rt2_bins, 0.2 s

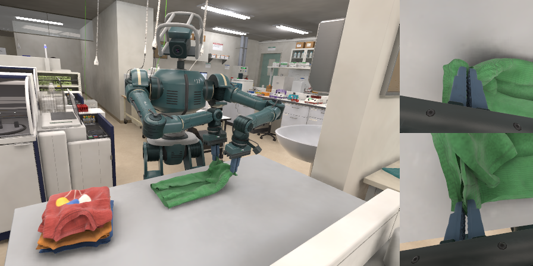R 278 122 889, 12 7 -99, 24 -97 -4, 6. L 414 147 890, -14 -1 -99, 23 -97 -2, 3. Base. Camera 1178 -322 1292, -89 35 -27, 35 93 6

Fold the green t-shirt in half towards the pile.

0 130 116 140 133 128 128 239 131 118 140 132 128 128 255 128 128 128
